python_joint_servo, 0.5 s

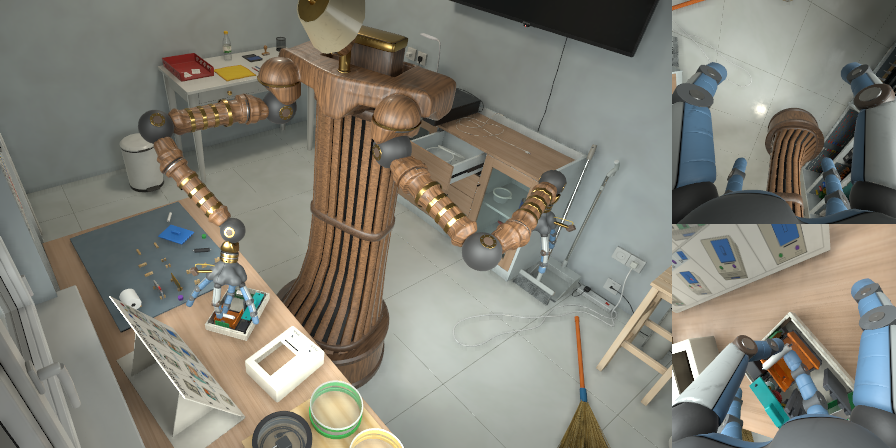R joints 25 96 -128 117 39 -51 -80, 640 -22 57, 45 18 -88, -83 -27 -48, 7, tips 0 -14 179, 121 0 174, 0 13 179, -122 0 175. L joints 62 76 86 116 -79 -99 53, -152 714 211, 0 0 -100, 66 75 0, 195, tips 0 110 179, 110 0 179, 0 -110 179, -110 0 179. Torso joints 343. Base. Camera 1322 837 1279, -66 -42 -62, -58 82 6
right.servo_j([0.443, 1.669, -2.241, 2.051, 0.677, -0.884, -1.398])
right.gripper.move(0.007)
right.move_thumb(0.000, -0.014, 0.179)
right.move_index(0.121, 0.000, 0.174)
right.move_middle(0.000, 0.013, 0.179)
right.move_ring(-0.122, 0.000, 0.175)
left.servo_j([1.080, 1.330, 1.507, 2.016, -1.382, -1.733, 0.918])
left.gripper.move(0.195)
left.move_thumb(0.000, 0.110, 0.179)
left.move_index(0.110, 0.000, 0.179)
left.move_middle(0.000, -0.110, 0.179)
left.move_ring(-0.110, 0.000, 0.179)
torso.move(0.343)
base.move(0.000, 0.000, 0.000)

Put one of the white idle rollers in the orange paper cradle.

right.servo_j([0.436, 1.663, -2.247, 2.046, 0.668, -0.897, -1.393])
right.gripper.move(0.000)
right.move_thumb(0.000, -0.008, 0.176)
right.move_middle(0.000, 0.005, 0.175)
left.servo_j([1.080, 1.330, 1.507, 2.015, -1.381, -1.733, 0.919])
